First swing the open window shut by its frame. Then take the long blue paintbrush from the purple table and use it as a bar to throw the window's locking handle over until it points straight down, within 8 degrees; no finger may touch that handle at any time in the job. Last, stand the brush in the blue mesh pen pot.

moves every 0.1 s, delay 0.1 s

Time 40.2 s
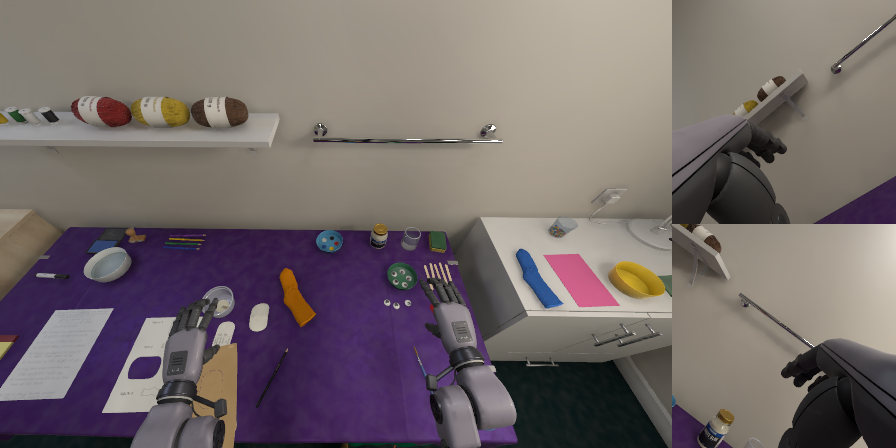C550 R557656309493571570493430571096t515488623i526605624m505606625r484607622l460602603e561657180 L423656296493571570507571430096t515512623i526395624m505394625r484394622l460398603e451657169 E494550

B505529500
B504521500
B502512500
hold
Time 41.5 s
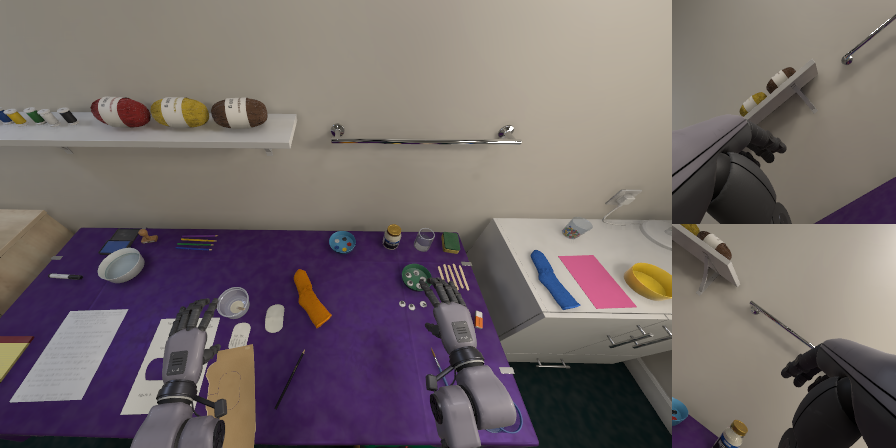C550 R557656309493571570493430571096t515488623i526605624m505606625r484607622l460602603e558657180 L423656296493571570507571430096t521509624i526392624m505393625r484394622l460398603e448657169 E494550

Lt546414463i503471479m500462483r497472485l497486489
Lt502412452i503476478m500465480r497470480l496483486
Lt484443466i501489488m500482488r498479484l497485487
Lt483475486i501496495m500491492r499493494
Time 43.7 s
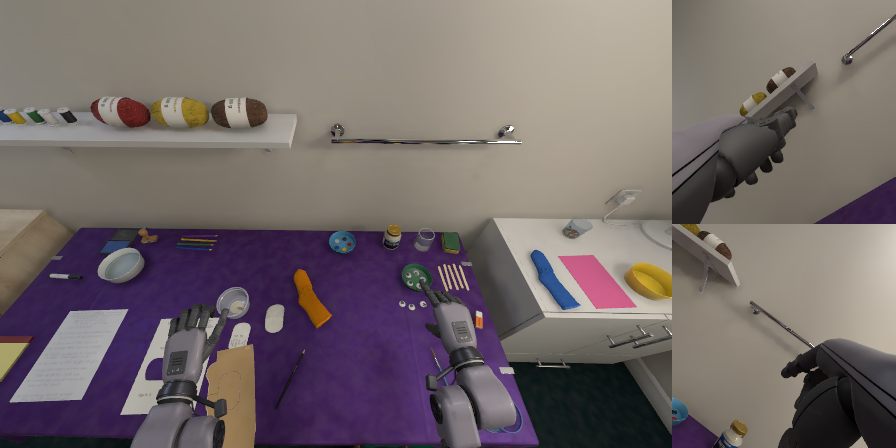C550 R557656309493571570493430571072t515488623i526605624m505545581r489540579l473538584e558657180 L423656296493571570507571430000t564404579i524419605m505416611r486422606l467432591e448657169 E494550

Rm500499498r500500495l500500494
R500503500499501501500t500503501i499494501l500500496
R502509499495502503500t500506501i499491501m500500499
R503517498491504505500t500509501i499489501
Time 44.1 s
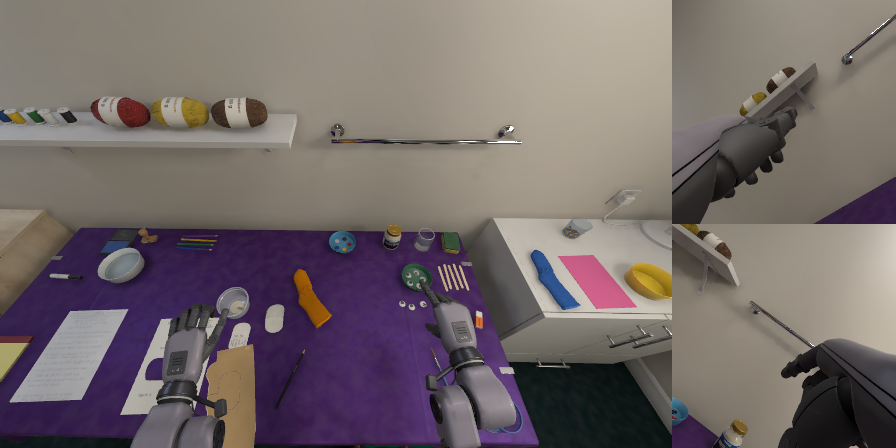C550 R557656309493571570494430571070t515488623i526604625m505543575r489540567l473537561e558657180 L423656296493571570507571430000t564404579i524419605m505416611r486422606l467432591e448657169 E494550

R504523497487506506500t500510501i499490500
R504526496485507507500t500510499i499489494
R505526495485508508500t500511495i499489490
R507526495486509508500t500511489i499490486
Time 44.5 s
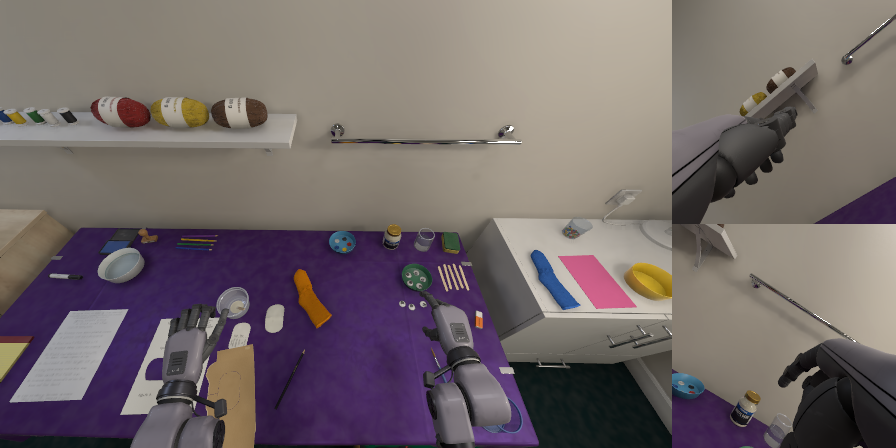C550 R559666307491582557505443582051t515500625i524589625m505544574r489540566l473537559e557657181 L423656296493571570507571430000t564404579i524419605m505416611r486422606l467432591e448657169 E494550

R507524494486510507500t500511486i499491489
R508523493486511506500t500510488i499491493
R508521492487512506500t500510494i499490498
R508521491488513506500t500511498i499490500
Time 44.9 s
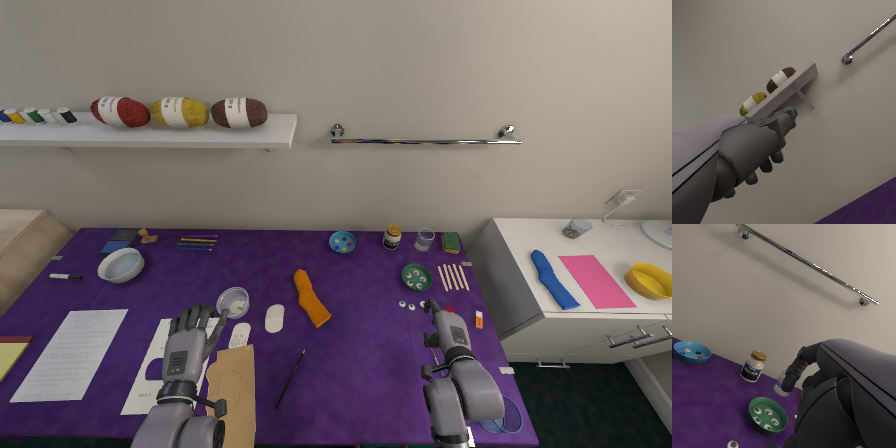C550 R562677304488591541523463590030t515515611i523575610m505544574r489540566l473537559e557657183 L423656296493571570507571430000t564404579i524419605m505416611r486422606l467432591e448657169 E494550

R508520491489513505500t500507499i500495500
R509519491489514505500i499495500
R510517491489514504500
R510517490489515504500
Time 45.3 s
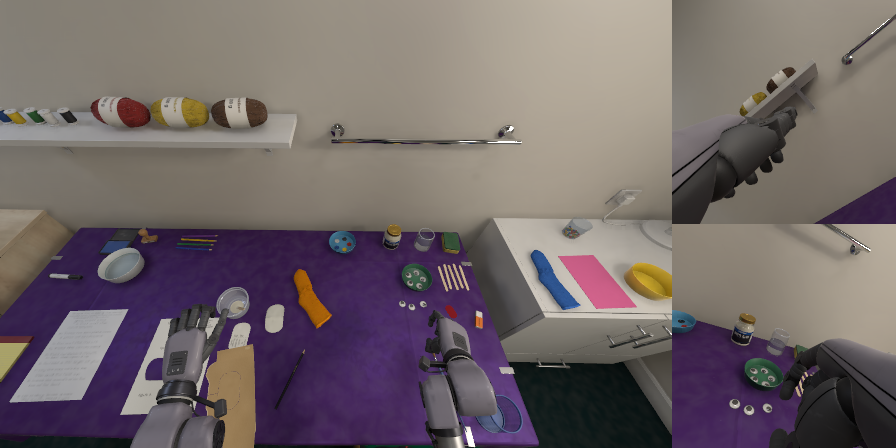C550 R565686300486595527544481588016t515524608i523567610m505544574r489540566l473537559e556658185 L423656296493571570507571430000t564404579i524419605m505416611r486422606l467432591e448657169 E494550

R510516489490516503500t500502500
R510514488491516503500
R510513488492516502500t500503500
R511512488492516501500t500499500i500499499
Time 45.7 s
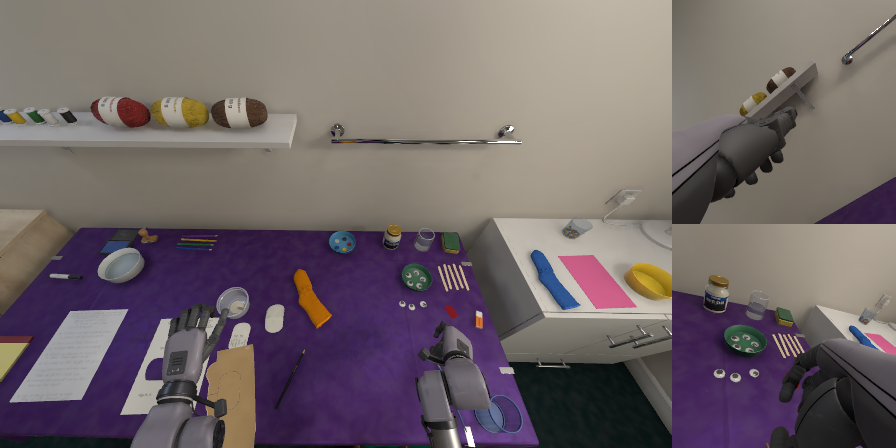C550 R570693294486598516563496577013t516526608i522564610m505544574r489540566l473537559e555658187 L423656296493571570507571430000t564404579i524419605m505416611r486422606l467432591e448657169 E494550

R510511487492517501500t500502499i500497498m500500499r500500499l500501499
R510509487493517500500t500501500i500500499m500500501r500499500l500501500
R510508487494517499500i500499500m500499500
R510507487495518499500i500502501m500500501l500500501
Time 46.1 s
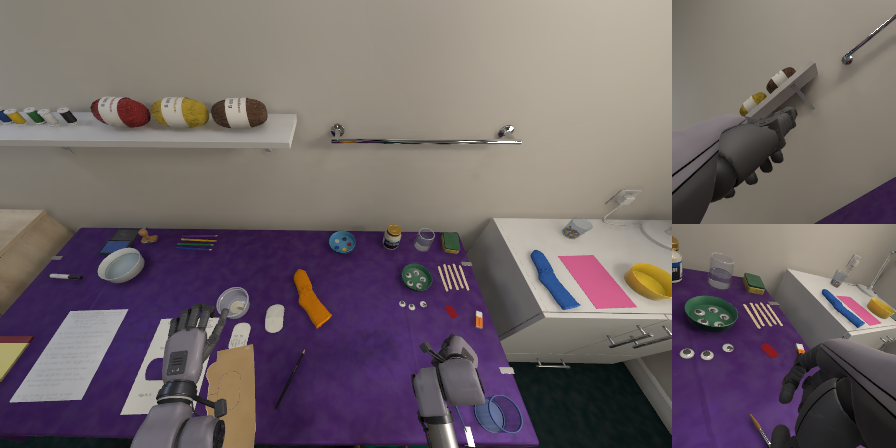C550 R574697289487599509581505559010t516528608i522562608m505544574r489540566l473538559e554659188 L423656296493571570507571430000t564404579i524419605m505416611r486422606l467432591e448657169 E494550

R510507487495517499500t500501500
R510506486495518498500
R510504487496517497500
R509503487496517496500
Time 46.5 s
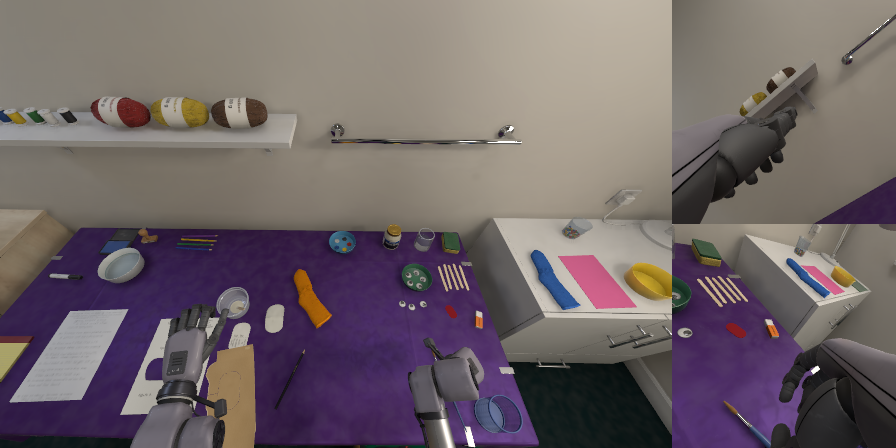C550 R579700283491599505593507535010t516528608i522564609m505544575r489540566l473538560e554659190 L423656296493571570507571430000t564404579i524419605m505416611r486422606l467432591e448657169 E494550

R509502486496518495500
R508506486497517496500
R507517489498514497500
R506527492498510497500
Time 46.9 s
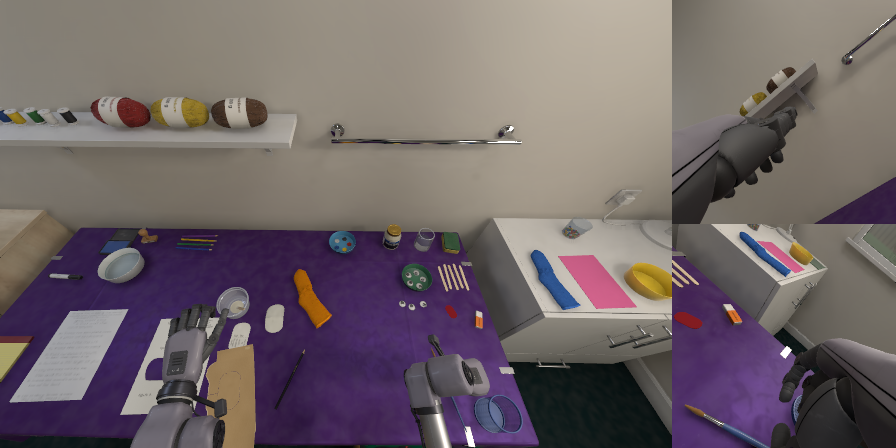C550 R583702277497600502599503510010t516529608i522564609m505544575r489540566l473538560e553659192 L423656296493571570507571430000t564404579i524419605m505416611r486422606l467432591e448657169 E494550

R503532496499505498500
R501533499
R500532499
R500524499500500500500
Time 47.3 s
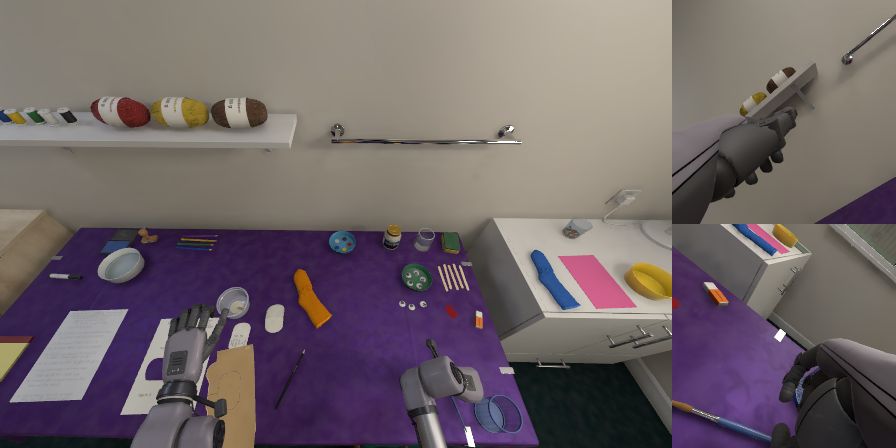C550 R584715274500600500600500500010t516529608i522564609m505544575r489540566l473538560e554659193 L423656296493571570507571430000t564404579i524419605m505416611r486422606l467432591e448657169 E494550

R500513500
hold
hold
hold
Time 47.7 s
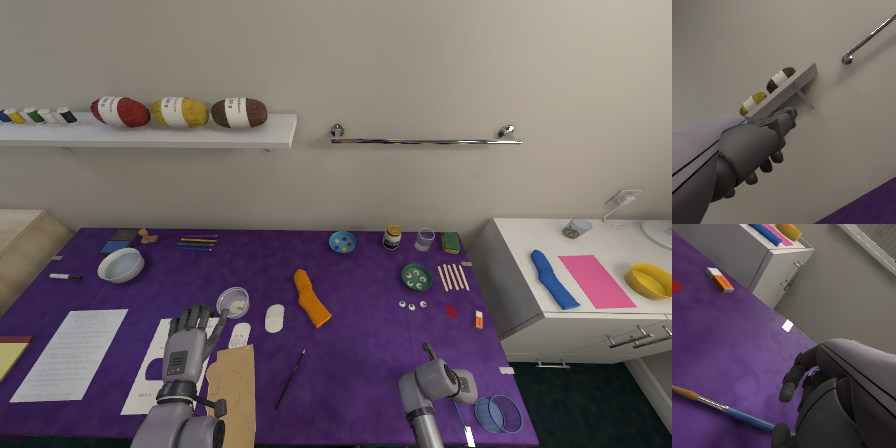C550 R584722274500600500600500500010t516529608i522564609m505544575r489540566l473538560e554659194 L423656296493571570507571430000t564404579i524419605m505416611r486422606l467432591e448657169 E494550

R501508497
R503517495
R504521494
R503519495
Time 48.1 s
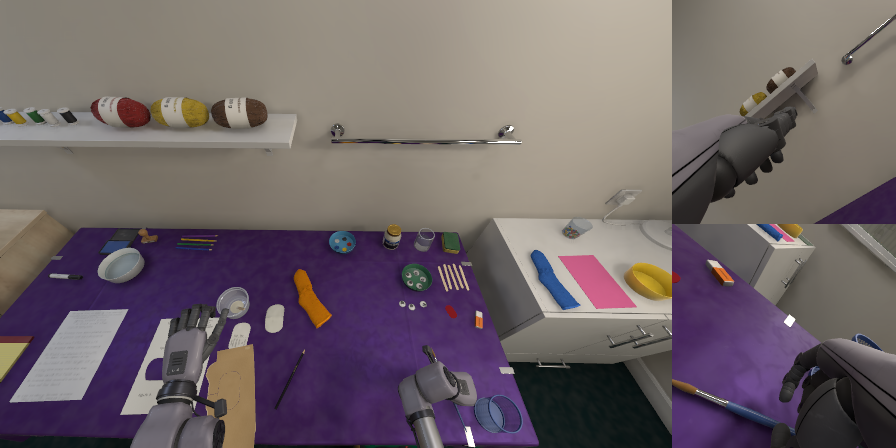C550 R585725273500600500600500500010t516529608i522564609m505544575r489540566l473538560e554659193 L423656296493571570507571430000t564404579i524419605m505416611r486422606l467432591e448657169 E494550

R502515496
R501510498
R501509499
R500508501
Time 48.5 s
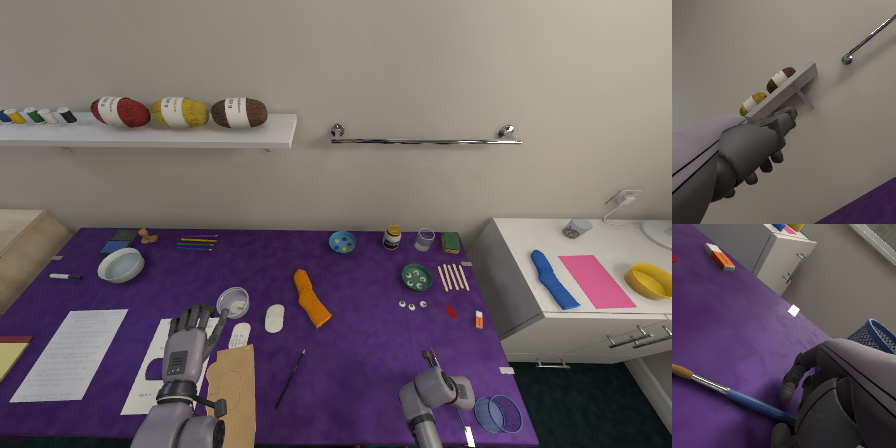C550 R586732272500600500600500500010t516529608i522564609m505544575r489540566l473538560e555659193 L423656296493571570507571430000t564404579i524419605m505416611r486422606l467432591e448657169 E494550

R499507500t500500501
Rt501501501i500500501m500500499
Rt501504500i500497500m500500497r500501498l500500498
Rt501506500i499495499r500500497
Ri500496499m500500497r500500497l500500497
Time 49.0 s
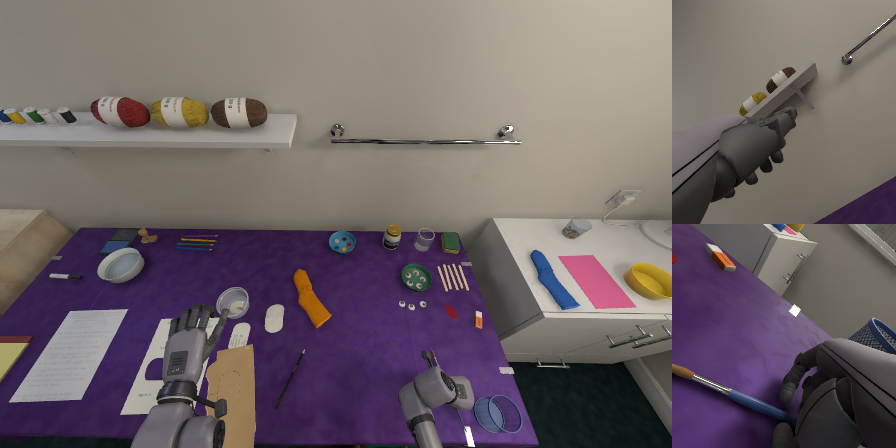C550 R586733272500600501600500500008t515530606i522562607m505544573r489540565l473538559e555659194 L423656296493571570507571430000t564404579i524419605m505416611r486422606l467432591e448657169 E494550

R499503499i500498500m500500497r500500497
R500500498m500500497r500500497l500500498
R501499499m500500497r500500497l500500498
Rt501502501i500499501m500500497r500500497l500500498
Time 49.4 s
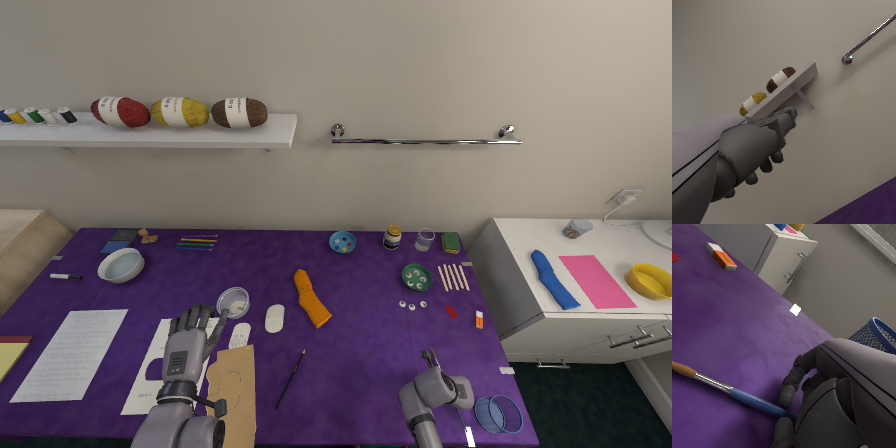C550 R586732272500600500600500500002t516534606i522559607m505544569r489540561l473538556e555659194 L423656296493571570507571430000t564404579i524419605m505416611r486422606l467432591e448657169 E494550

R500500500t500502500i500498500m500500497r500501497l500500498
Rt500502500i500498500m500500497l500501498
Rt500502500i500498500m500500497r500501498l500501498
Rt500502500i500498500m500501498r500501499
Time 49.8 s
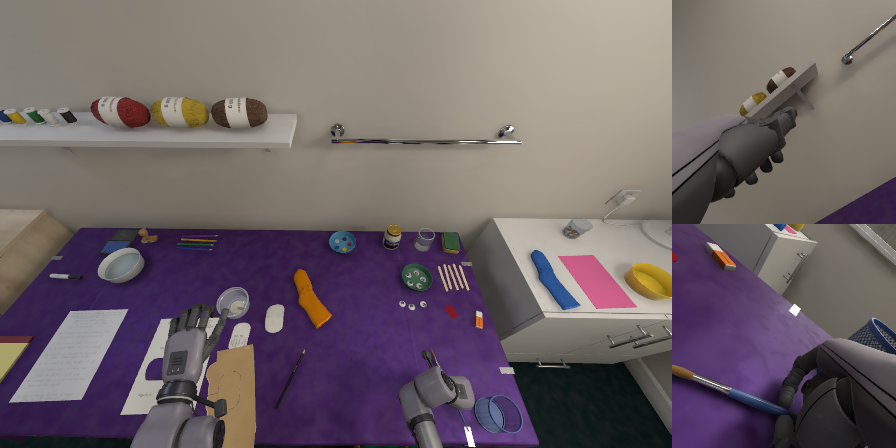C550 R586732272500600500600500500000t516536607i522558607m505544566r488541558l473538554e555659194 L423656296493571570507571430000t564404579i524419605m505416611r486422606l467432591e448657169 E494550

Rr500501499l500501499
Rt500502500i500498500
Rr500501500
R500500500t500502500
R500499500t500502500i500498500
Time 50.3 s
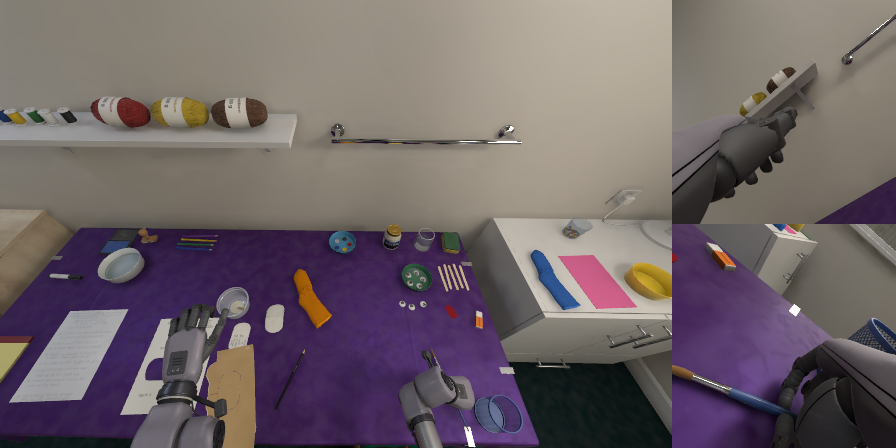C550 R586732272500600500600500500000t516537607i522556608m505545564r488542557l472539552e555659194 L423656296493571570507571430000t564404579i524419605m505416611r486422606l467432591e448657169 E494550

Rt500503500
Ri500497499
hold
Rt501503499i500497499
